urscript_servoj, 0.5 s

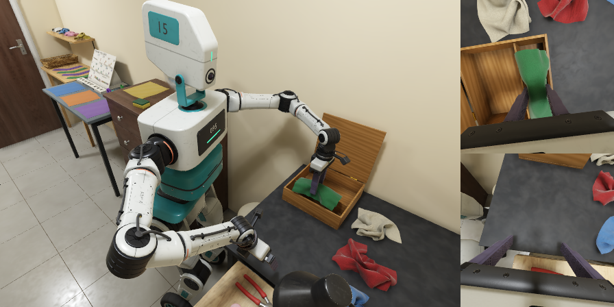R joints 95 59 -121 120 85 -42 -14, 401 -163 56, 13 39 -91, 95 -30 0, 128. L joints 86 37 -90 84 87 -87 30, 527 203 118, 0 0 -100, -30 -95 0, 44. Torso joints 367. Base. Camera 543 -703 883, -35 74 -58, 91 42 0
servoj([1.6611, 1.0285, -2.1049, 2.0899, 1.4798, -0.7340, -0.2366]) # right
rq_move(0) # right
servoj([1.5002, 0.6409, -1.5741, 1.4682, 1.5181, -1.5188, 0.5236]) # left
rq_move(167) # left
set_torso([0.367])
set_base([0.000, 0.000, 0.0000])

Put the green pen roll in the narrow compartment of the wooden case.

servoj([1.6612, 1.0285, -2.1050, 2.0906, 1.4786, -0.7340, -0.2355]) # right
servoj([1.4837, 0.6604, -1.5773, 1.4696, 1.5074, -1.5029, 0.5064]) # left
rq_move(171) # left
set_base([0.000, 0.000, -0.0001])
